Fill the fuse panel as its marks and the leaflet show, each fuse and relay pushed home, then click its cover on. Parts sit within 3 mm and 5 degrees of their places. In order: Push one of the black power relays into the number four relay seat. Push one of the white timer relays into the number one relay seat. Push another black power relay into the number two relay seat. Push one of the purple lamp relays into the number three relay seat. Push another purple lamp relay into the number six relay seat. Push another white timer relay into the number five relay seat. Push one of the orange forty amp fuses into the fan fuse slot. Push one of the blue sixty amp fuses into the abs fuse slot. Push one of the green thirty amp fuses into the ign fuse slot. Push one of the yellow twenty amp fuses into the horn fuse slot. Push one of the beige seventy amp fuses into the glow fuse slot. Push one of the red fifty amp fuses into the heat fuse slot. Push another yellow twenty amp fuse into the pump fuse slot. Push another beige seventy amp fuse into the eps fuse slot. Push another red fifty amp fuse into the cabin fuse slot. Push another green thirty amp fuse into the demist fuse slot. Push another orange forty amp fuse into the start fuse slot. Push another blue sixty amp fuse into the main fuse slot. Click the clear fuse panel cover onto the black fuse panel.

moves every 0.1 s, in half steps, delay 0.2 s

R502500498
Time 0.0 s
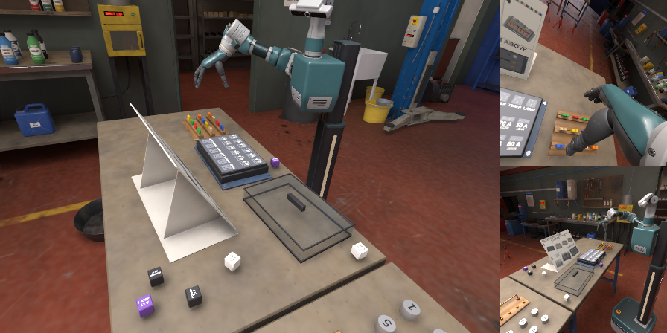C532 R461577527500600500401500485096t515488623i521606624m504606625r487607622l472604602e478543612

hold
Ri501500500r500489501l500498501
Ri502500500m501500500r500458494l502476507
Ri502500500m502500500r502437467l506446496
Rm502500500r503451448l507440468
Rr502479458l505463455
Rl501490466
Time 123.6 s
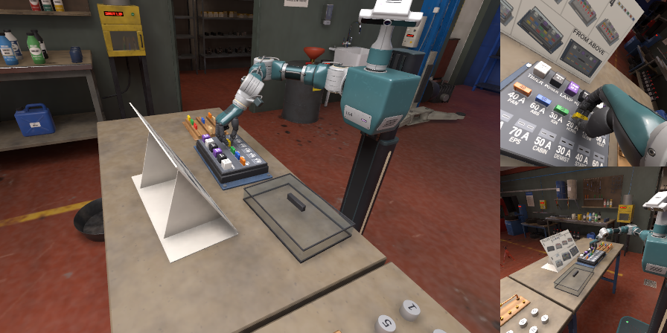C532 R480618484503600499408502460004t514535624i524554626m506555625r490543556l478542551e517569577

R504506499
hold
R502504500
hold
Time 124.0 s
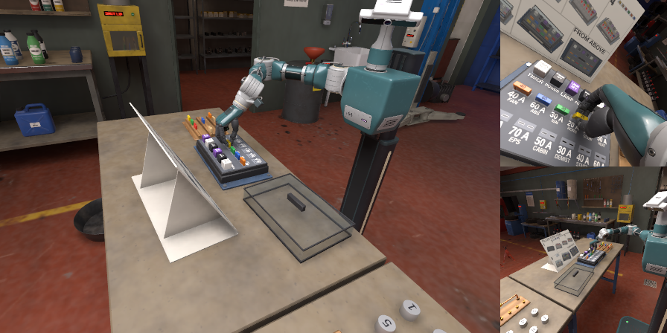C532 R480619484503600499408502460004t514535624i524554625m506555625r490543556l478542551e517570577

R504506499t502517494i498491496m500492496
R504512499t504526489i497486494m499488494
R504518499t504529487i496485493m499487493
R504524499t504529487
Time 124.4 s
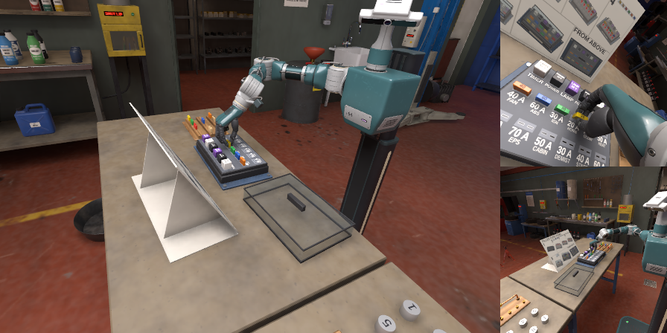C532 R480620484502600499408502460003t515536624i524554625m506555625r490543556l478542551e517570577

R504526499
R502526502i498484493
hold
hold
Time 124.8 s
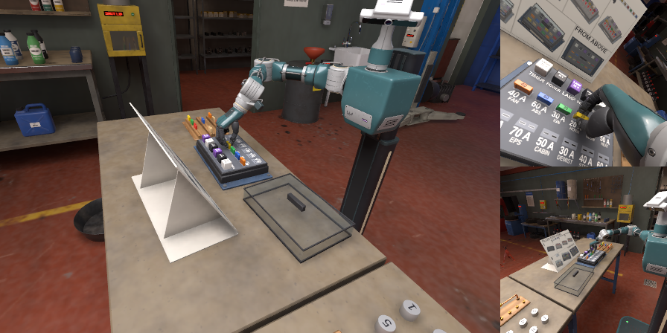C532 R480621484502600499408501460003t514536624i522554625m507554624r490543556l478542551e517571577

hold
R502508500t502515495i499492497m498493497
R502502500t500501500i499500500m500499500
R502502500t500499500i500501500m500501500
Rt500499500i500502500m501502500
Rt500499500i500502500m500503500
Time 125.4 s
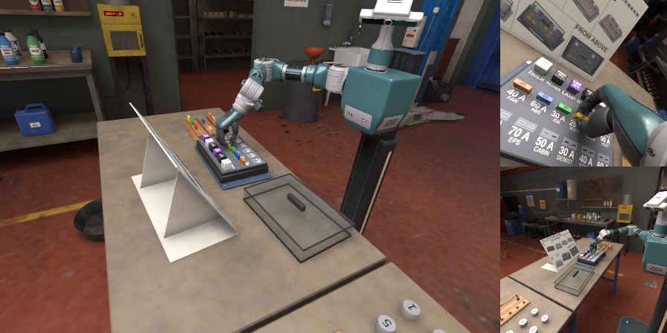C532 R480621484503600499408502460005t514534624i522554625m507555625r490543556l478542551e517571577

R504496499t500499499i500503500m500503500
R504484499t501492499i500510500m500509500r500500503l501498502
R500470502t501490500i501512500m500511500r500499504l501497503
R494458517t501494500m499509500r500497504l500498505
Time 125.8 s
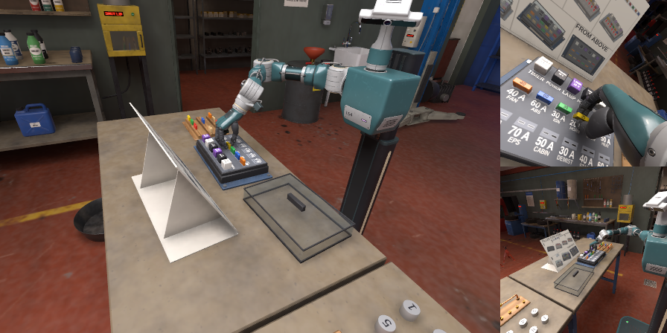C532 R480621484503600499408502460011t514532624i522557625m507559625r490543556l478542551e517571577

R487454536t501498501m499504501r500499505
R475468562500498502500l500500503
R465486582r500500504e533494562
R463498592500496502500r500500502l501500502e542496565
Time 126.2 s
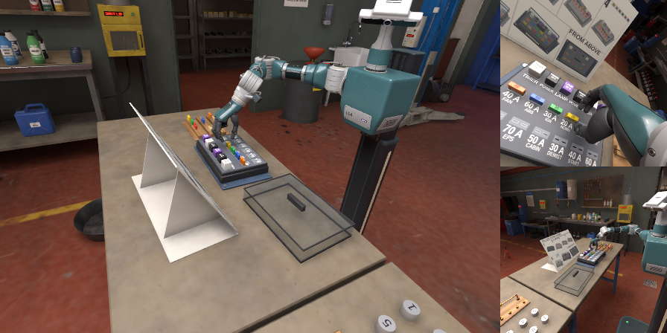C532 R476612492502600499409502459029t515524624i523568625m507569625r490541563l478539557e520568583

R461502593r500500502e543500562
R461504593l500500502e540502555
R461504591502498502500l500500501
R461504591500496502500
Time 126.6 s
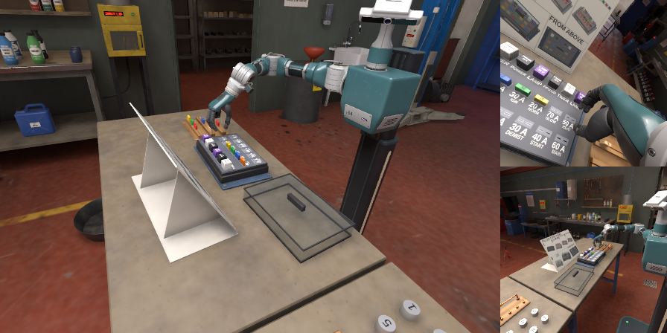C532 R469613510501600499409501458029t515524625i523568625m507569625r490541565l479539559e529568596

R462508588500496502500
R469516577
R477526562
R485530537
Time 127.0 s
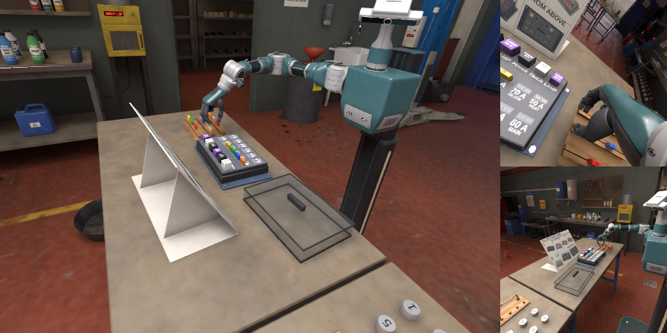C532 R460615530500600500410500455029t515524625i523568625m507569625r490541566l479539559e537569604

R494528517
R500516502500498502500
hold
R504498499500500500500
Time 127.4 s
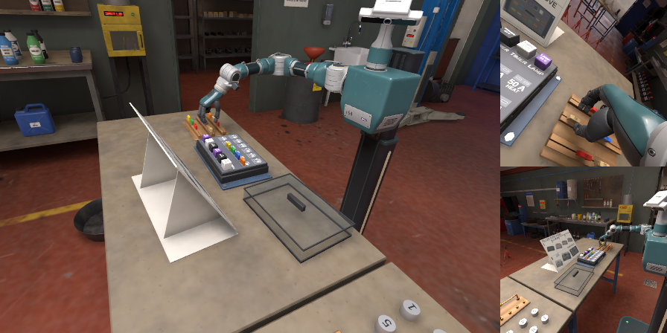C532 R457621537500600500411500455029t515524625i523568625m507569625r490541566l479539559e538569605

R504498499
R502500498t500504500i500498500m500497500
R502514498t500506500i500496500m500494500
R502528498t500506500i500496500
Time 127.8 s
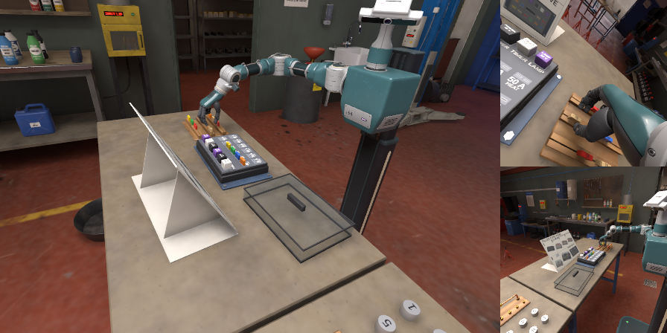C532 R457621537500600500411500455028t515525625i523568625m507568626r490541566l479539559e538570605

R502532500t500505500i500495500m500494500
R502528500t500505500i500495500m500494500
R504514499t500505500i500495500m500494500
R504504497t500505500i500495500m500494500
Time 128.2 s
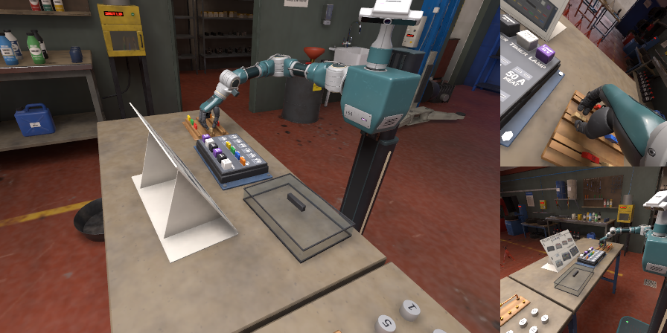C532 R456627537500600500411500455014t515532625i523562625m507560626r490541566l479539559e538571605

Rt500505500i500495500m500494500
Rt500501499i500495500m500499499
Rt500503499i500499500m500497499
Rt500509498i500498499m499495498
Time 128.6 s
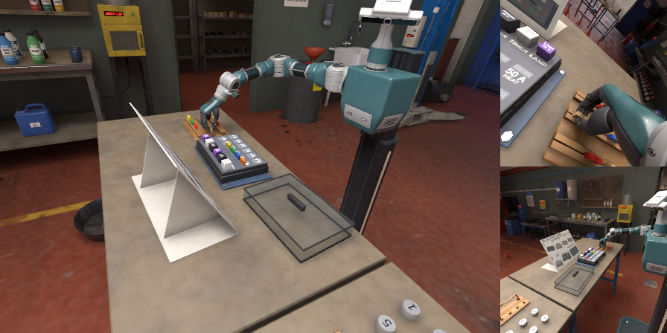C532 R456628537500600500411500455006t515535625i524557626m507556626r490541566l479539559e538571605

Rt501514496i499496498m499492497r500500497l501500498
R504496499t502517494i499493497m499491496
R502484500r500500497l501501497
R502468500r500500497
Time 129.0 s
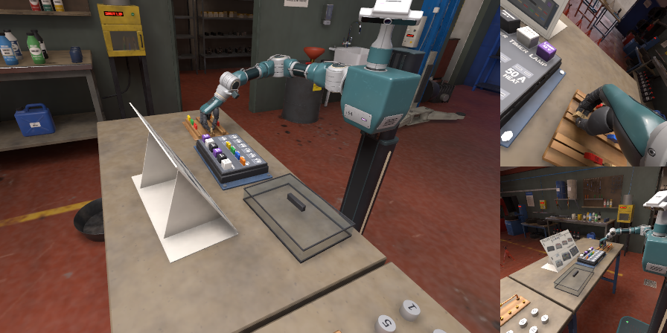C532 R457628537500600500411500455004t515537625i524557625m506556626r490541564l479539558e538571605

R503448495t501515495l501500498
R506434489r500500497l500500498
R515430467
R526436444r500501497l500500498
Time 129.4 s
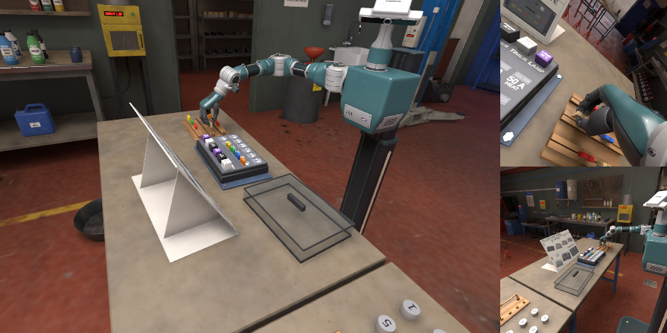C532 R457618536500600500411500455004t515537625i524556625m506556626r490541561l479539555e538569605

R536454424
R542476413r500501498l500501498
R543492409
R543498407r499501498
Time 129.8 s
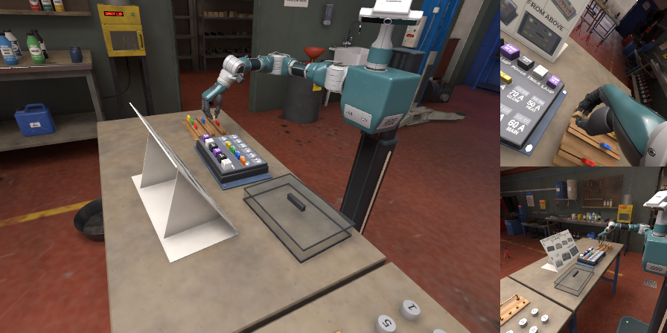C532 R465608519500600500411500455004t515537625i524556625m506556626r490542557l479540552e533568600

R545502409
R544504413r499501499l500501499
R536518428e470486462
R526532446498500502500e482490472
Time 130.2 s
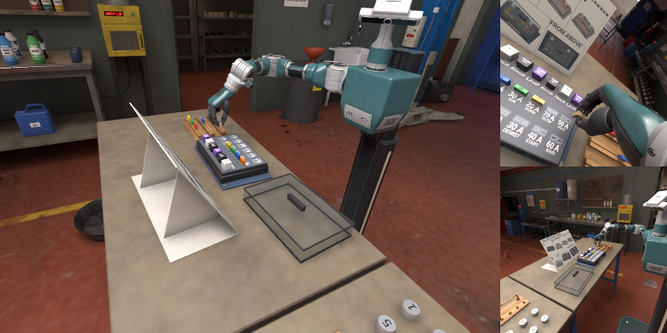C532 R472609502500600500411500455004t515537625i524556625m506556626r490542556l478541551e524569590

R514536472e490500485
R507534491e497508494
R502516500e503508504
hold
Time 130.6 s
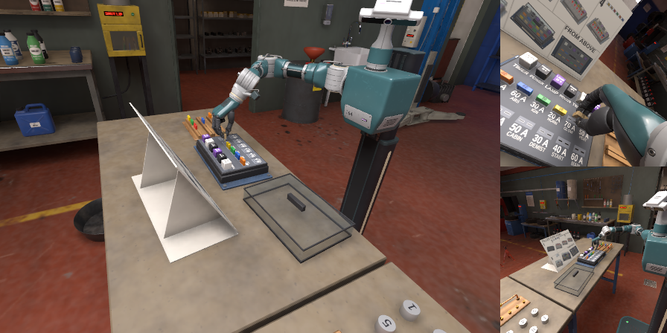C532 R475616494499600499411499455004t515537625i524556625m506556626r489543556l478542551e521568586

hold
hold
R504502499502498502500
R504504499502494502500
R506504499502494502500
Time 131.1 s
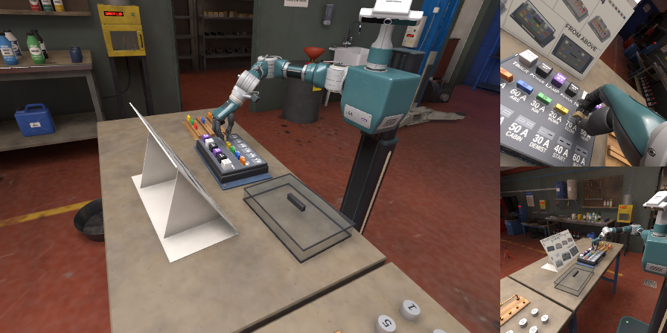C532 R475617494499600499411499455004t515537625i524556625m506556626r489543556l478542551e522569586

R504502501503496504500
R504504499
R504506499
R504508499
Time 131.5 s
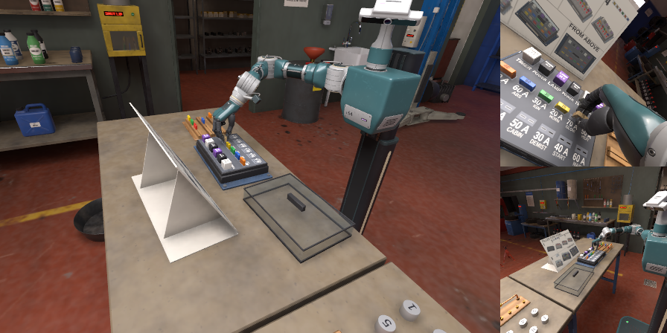C532 R476618494497600501413498452004t515537625i524556625m506556626r489543556l478542551e522569586

R502508500
hold
hold
hold
